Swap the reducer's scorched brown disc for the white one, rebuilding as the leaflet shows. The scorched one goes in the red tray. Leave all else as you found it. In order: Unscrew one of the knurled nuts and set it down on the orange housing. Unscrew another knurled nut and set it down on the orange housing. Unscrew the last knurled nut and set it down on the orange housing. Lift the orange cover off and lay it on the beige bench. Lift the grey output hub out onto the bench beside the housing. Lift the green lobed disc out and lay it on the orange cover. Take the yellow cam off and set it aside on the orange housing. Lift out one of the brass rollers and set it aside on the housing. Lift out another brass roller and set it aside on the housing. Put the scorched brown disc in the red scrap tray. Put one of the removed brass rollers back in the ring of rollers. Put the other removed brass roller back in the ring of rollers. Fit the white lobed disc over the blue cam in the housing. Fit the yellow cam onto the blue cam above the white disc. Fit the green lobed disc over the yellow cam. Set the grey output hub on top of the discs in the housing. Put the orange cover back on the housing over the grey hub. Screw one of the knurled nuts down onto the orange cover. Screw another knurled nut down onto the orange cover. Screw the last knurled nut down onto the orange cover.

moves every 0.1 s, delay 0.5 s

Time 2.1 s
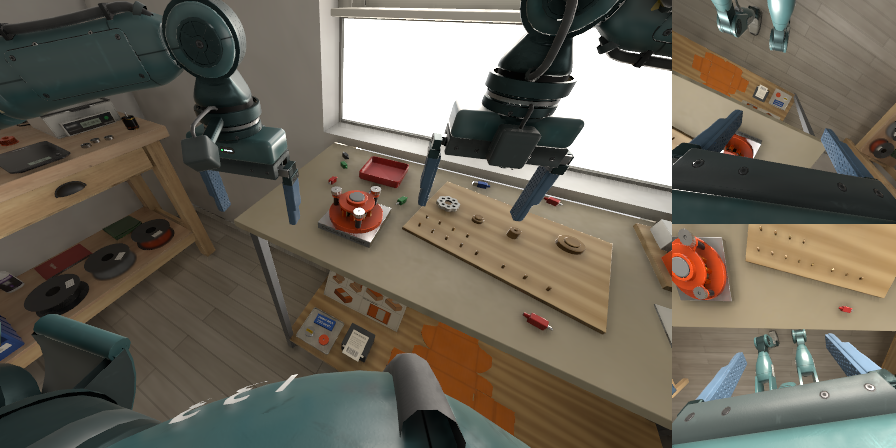C543 R546556314500600499596500473110e607511270 L472563322500600500404500528110e399522307

hold
B500501497
B500504489
B500508477
B500512466
B500515456
B500518446
B500521438
B501523432
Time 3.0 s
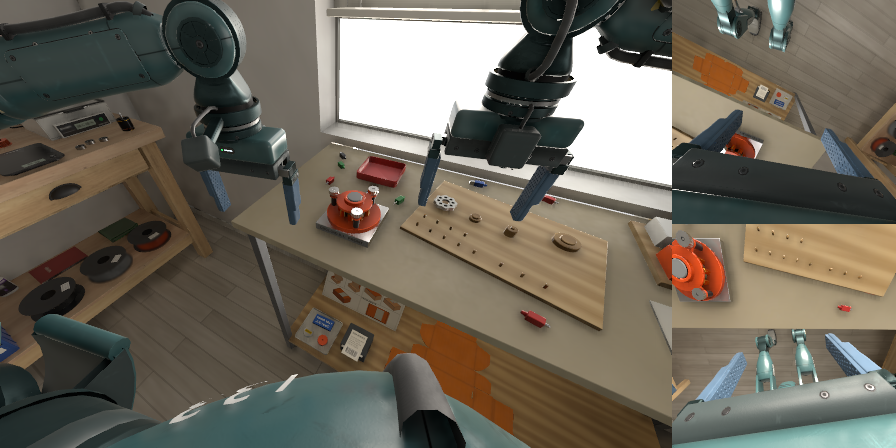C543 R546556314500600499596500473110e607511270 L472563322500600500404500528110e399522307

B501525427
B501526424
B501527422
B501526422
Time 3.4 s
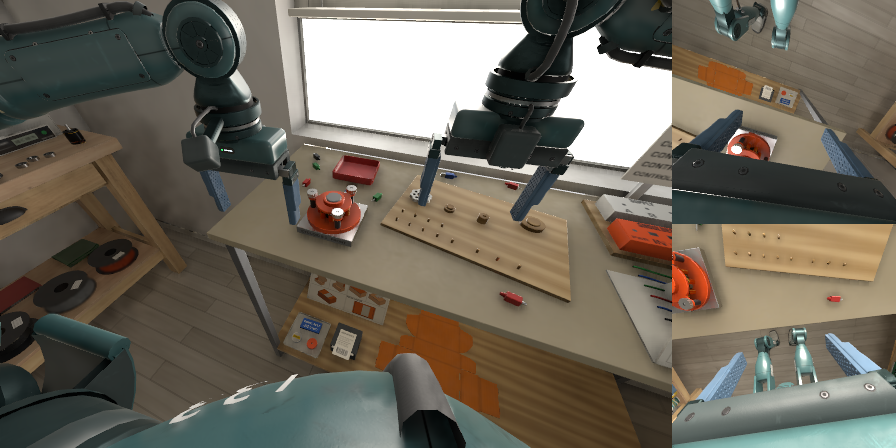C543 R546556314500600499596500473110e607511270 L472563322500600500404500528110e399522307

B501526424
B501524428
B501523433
B500520439
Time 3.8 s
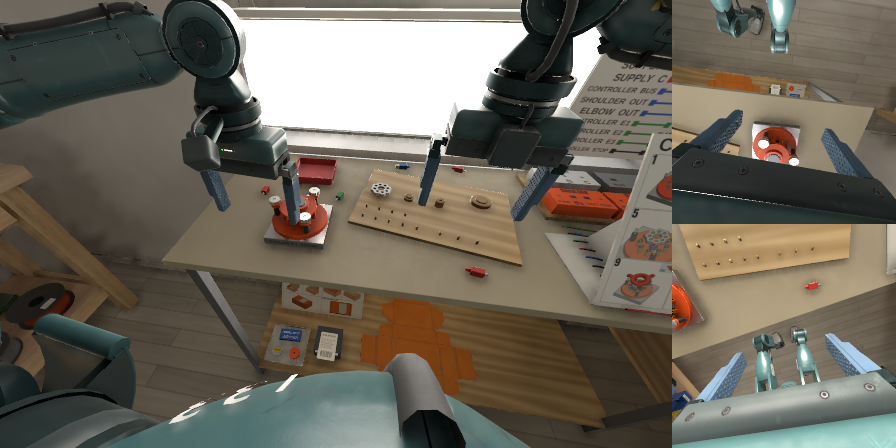C543 R546556314500600499596500473110e607511270 L472563322500600500404500528110e399522307

B500518447
B500515457
B500511467
B500507478
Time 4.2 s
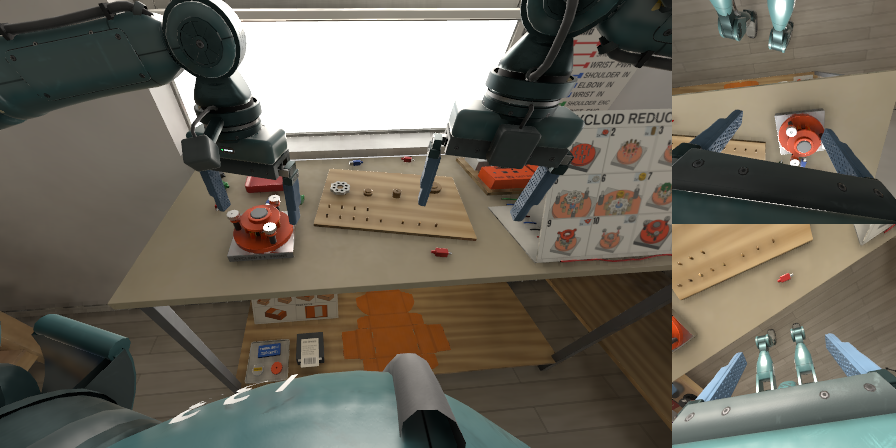C543 R546556314500600499596500473110e607511270 L472563322500600500404500528110e399522307

B500503490
hold
hold
L493501502500516500460 B500500500
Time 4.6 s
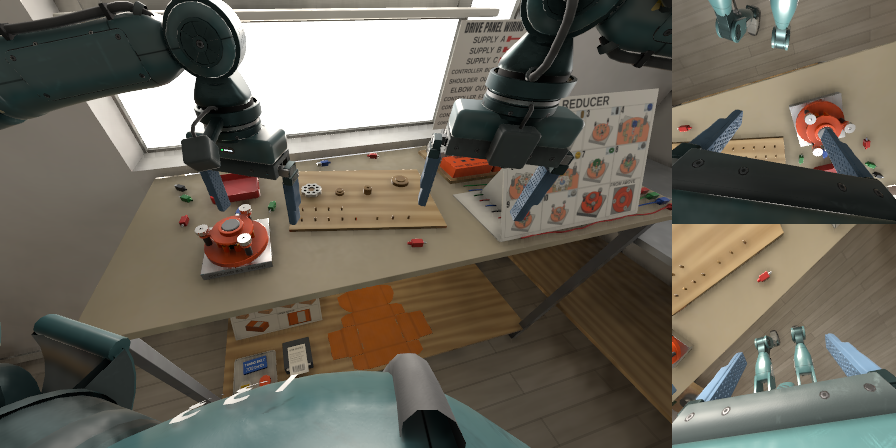C543 R546556314500600499596500473110e607511270 L472563322500600500404500528110e399522307

L485503504500532500460
L480504505500540500460
L479504506500544500460
L479504506500546500460
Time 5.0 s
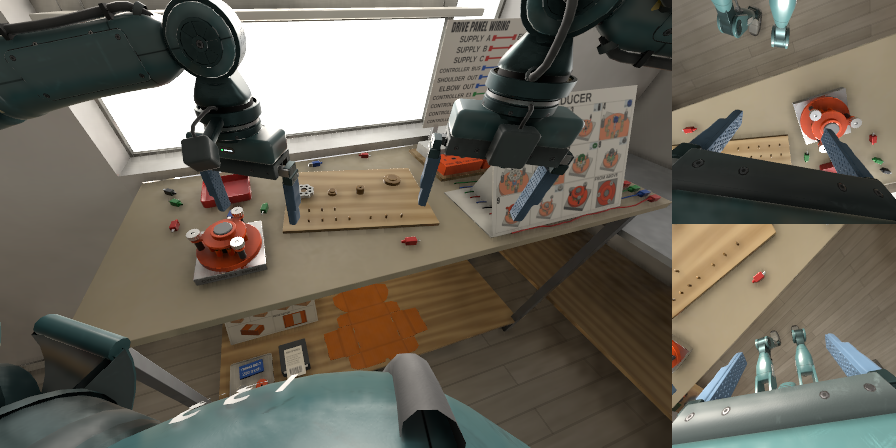C543 R546556314500600499596500473110e607511270 L472563322500600500404500528110e399522307

L479504506500546500460e486507487
L478504505500545500466
L479503506500546500500
L479504506500546501500
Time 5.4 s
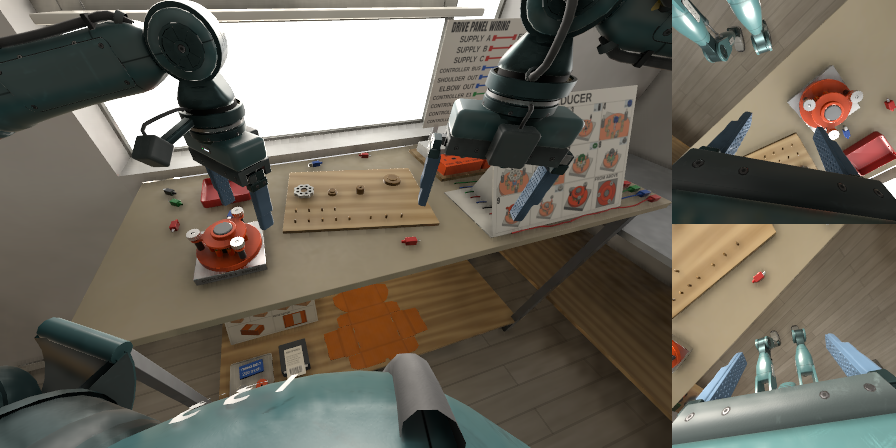C543 R546556314500600499596500473110e607511270 L465564324501600500434500575077e394527303

L479504506500546501500
L478504506500546500500
L478504506500546500500
L479504505500546500500
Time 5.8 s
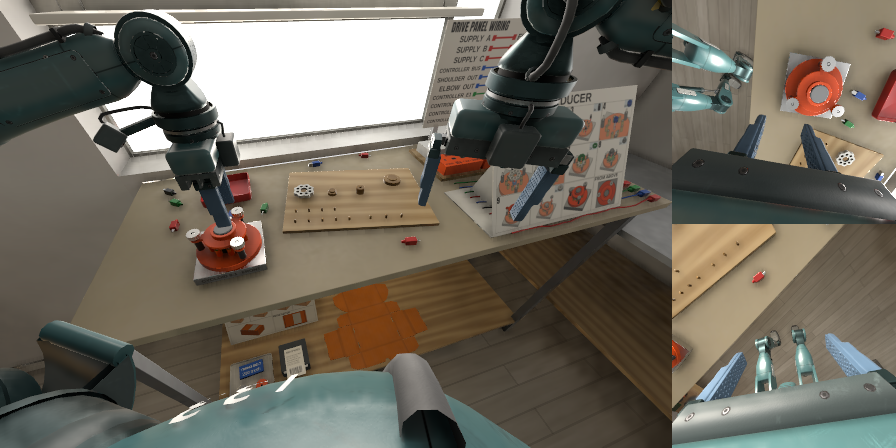C543 R546555314500600499596500473110e607511270 L455566327501600500496500600041e388530298

L479504505500546500500
L480505506500546500500e492502487
L481506505500545500500
L483507505500545500500
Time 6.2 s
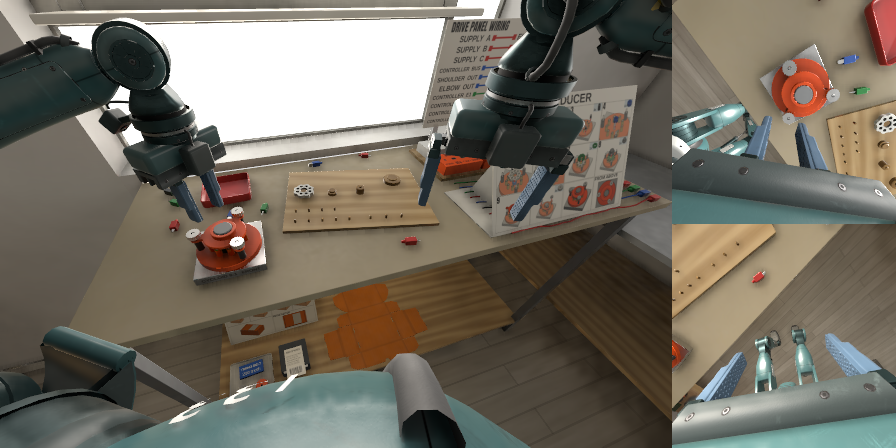C543 R546556314500600499596500473110e607511270 L446568330500600500561500579034e383534292

L486510504500543500500
L487514503500532500500
L488518503500518500500
L492521502500508500500
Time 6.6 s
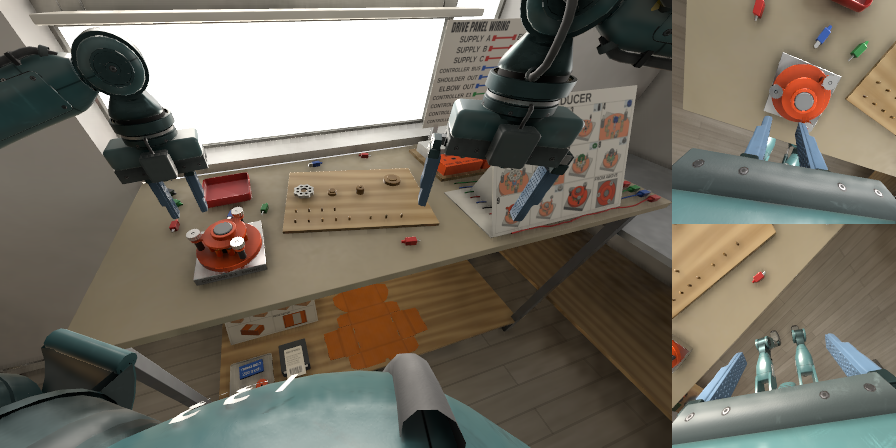C543 R546556314500600499596500473110e607511270 L437570332500600500597500523034e380536287

L496521501
L498514500
hold
L500501500
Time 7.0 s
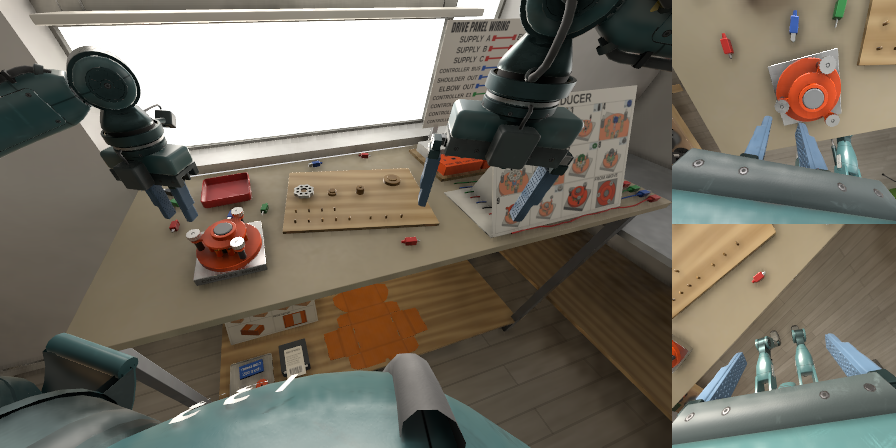C543 R546556314500600499596500473110e607511270 L431576334500600500597500476034e378538283

hold
hold
hold
hold
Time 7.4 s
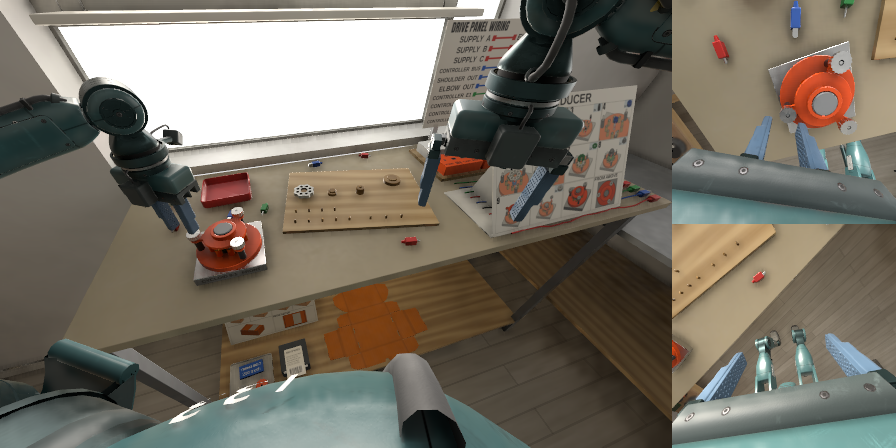C543 R546556314500600499596500473110e607511270 L430582334500600500596500474034e377539282

L502504502
L503508503
L503509504501500499500
L503509503
L502512502
L501513501
L500509500
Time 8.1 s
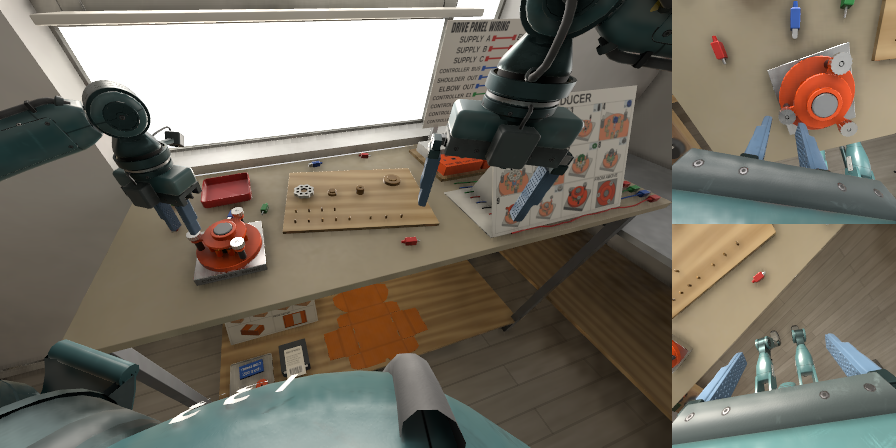C543 R546556314500600499596500473110e607511270 L431584335500600500597500474034e377539282

hold
hold
L500499500500500500479
hold
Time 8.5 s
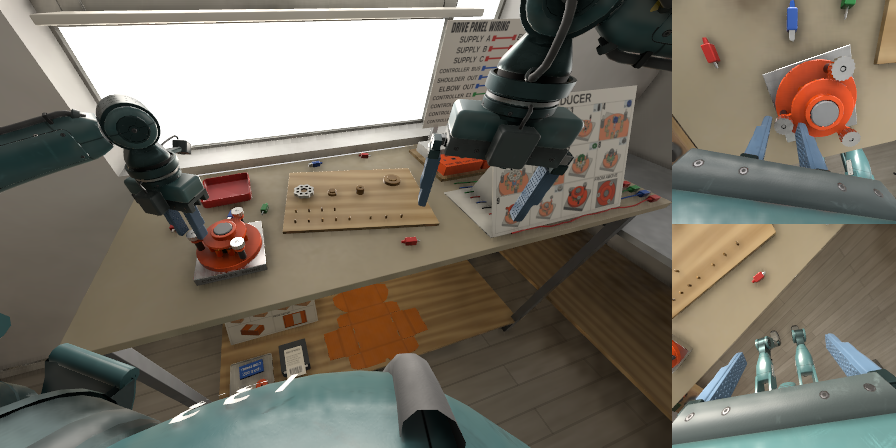C543 R546556314500600499596500473110e607511270 L432589336501600501597499474034e377540283

hold
hold
hold
hold
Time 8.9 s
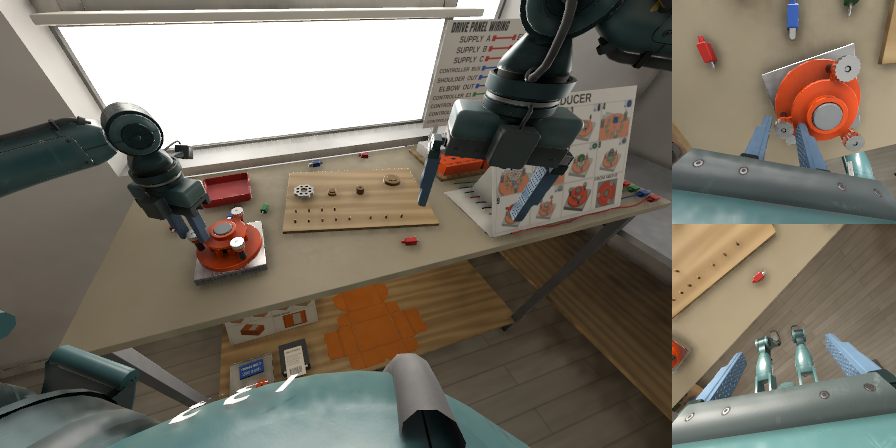C543 R546556314500600499596500473110e607511270 L432589336501600501597499474030e377540282

L501500500500477500500
L501500500500454500500
L500500500500446500500
L500500499500445500500
L501500499500445500500
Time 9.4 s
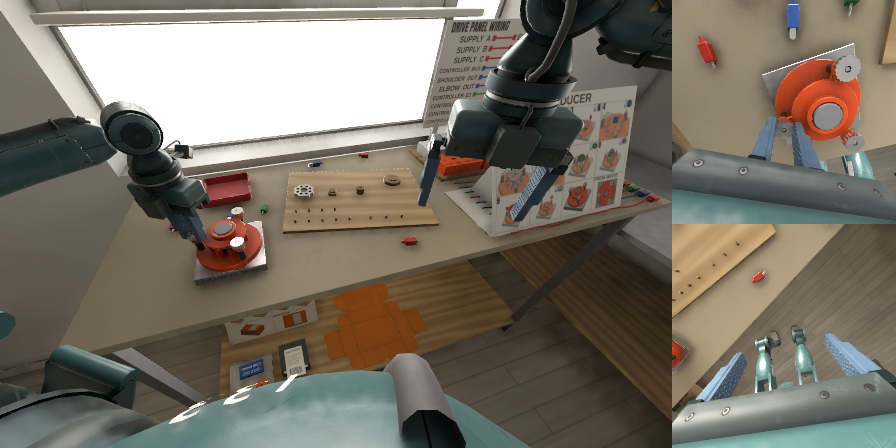C543 R546556314500600499596500473110e607511270 L432589336501600501597499474023e377540282

L501500500500444500506
L501500500499444499500
Re500501500 L501500500500445499500e500497500
L501500500500445500500
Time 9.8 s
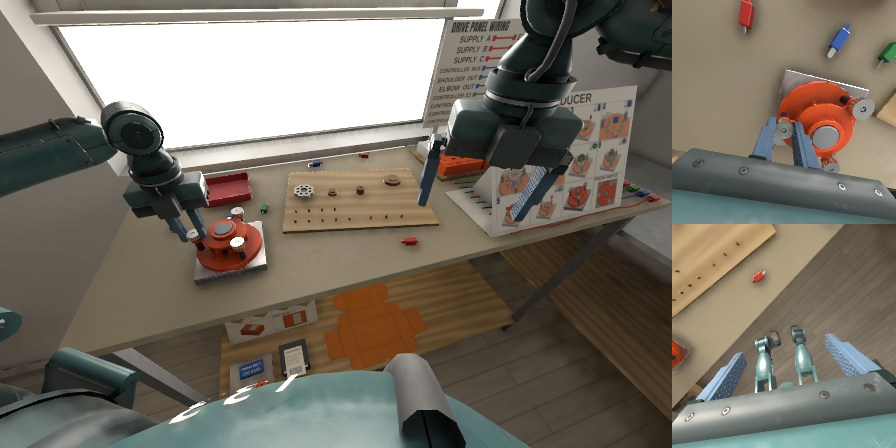C543 R546556314500600499596500473110e607511270 L432589336501600501588499547023e377540282

L501500500500444500500
L501500500500444499500
L501500500500445499500
L501500500500445500500
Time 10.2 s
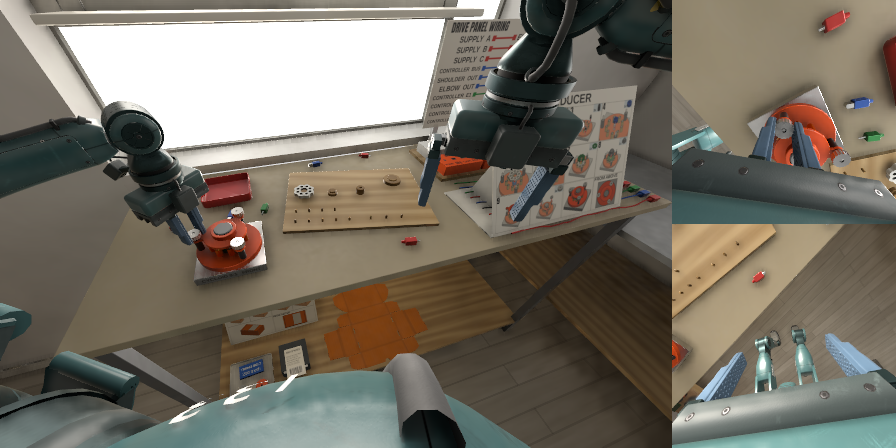C543 R546556314500600499596500473110e607511270 L432589336501600501525499597023e377540283

L501500500500445500500
L501500500500445499500
L501500500500444499500
L501500500500444499500
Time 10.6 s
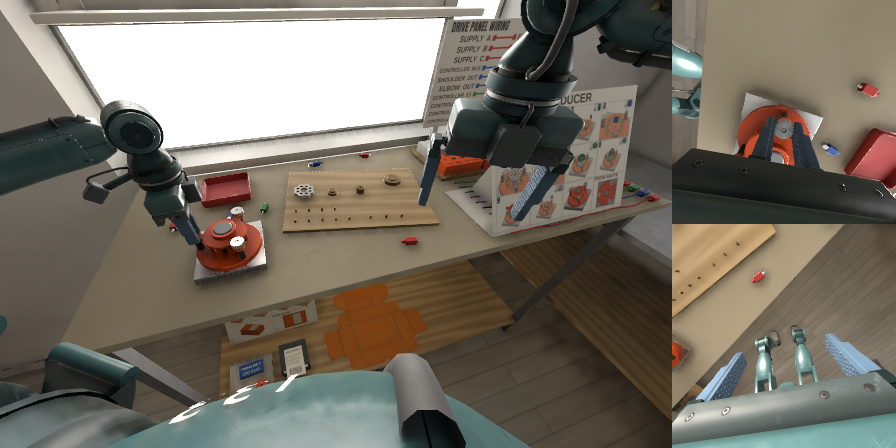C543 R546555314500600499596500473110e607511270 L432589336501600501445500584023e377540282

L501500500500445499500
L501500500500445499500e500497499
L501500500500444499500
L501500500500444499500
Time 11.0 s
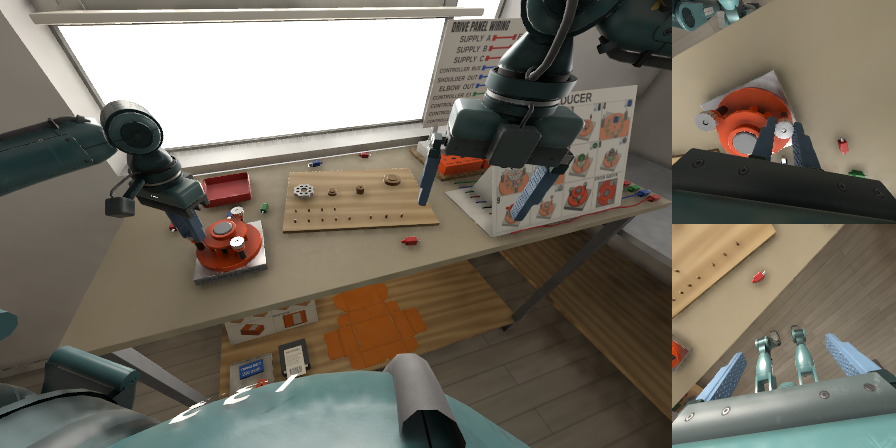C543 R546555314500600499596500473110e607511270 L432589336501600501401501515023e377540283

L500500500500445499500
L500500500500445499500
L500500500500444499500
L500500500500444500500
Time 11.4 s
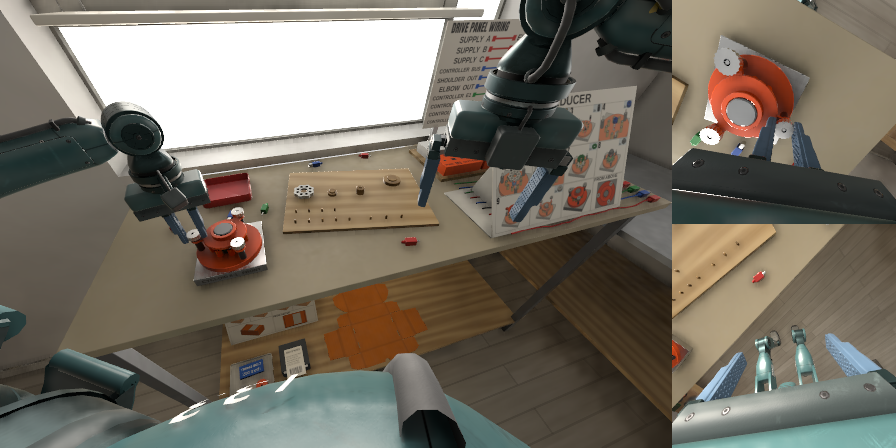C543 R546556314500600499596500473110e607512270 L432590336501600501422501437023e377541282

L500500500500448500510
L500500500500469500509
L500500500500494500500
L500500500500521500500
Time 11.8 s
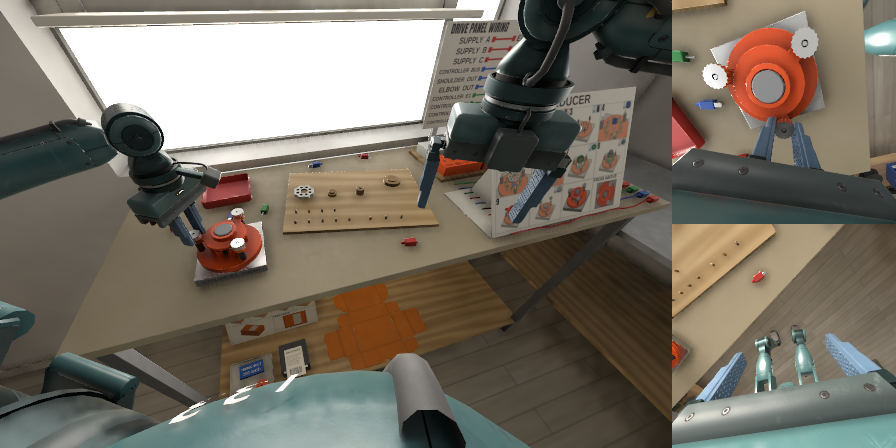C543 R546556314500600499596500473110e607512270 L432590336501600501494501400023e377541282

L500500500500541500500
L500500500500550500500
L500500500500552500500
Re500500499 L500500500500552500500e500497500
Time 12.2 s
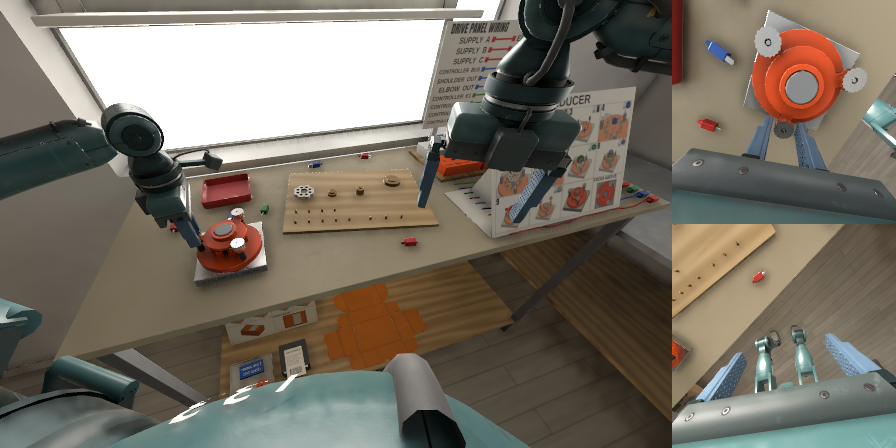C543 R546556314500600499596500473110e607512270 L432590336501600501539501408032e377541282

L500500500500551500500
L500499500500551500500
L500500500500552500500
L500500500500552500500
